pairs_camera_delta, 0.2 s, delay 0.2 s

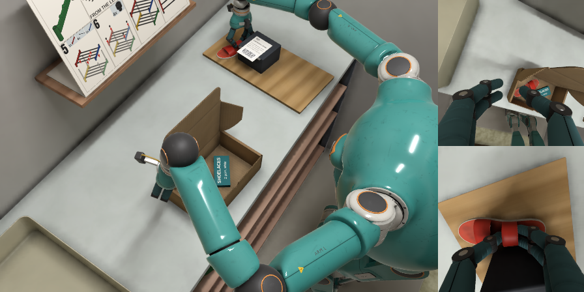R 78 -403 1681, -2 57 82, 82 -46 34, 19, tips 0 -20 145, 12 17 147, -12 17 147. L -130 88 1049, -23 34 91, 31 -86 40, 26, tips 0 22 145, 12 -21 147, -12 -21 147. Base. Camera 1195, 0 -57 -82

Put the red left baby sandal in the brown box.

R: position x=+0 y=+0 z=+0 grip=-19 thumb thumb_x=+0 thumb_y=+9 thumb_z=-4 index index_x=+0 index_y=-8 index_z=-3 middle middle_x=+0 middle_y=-7 middle_z=-3 | L: grip=-1 thumb thumb_x=+0 thumb_y=+0 thumb_z=+0 index index_x=+0 index_y=+0 index_z=+0 middle middle_x=+0 middle_y=+0 middle_z=+0
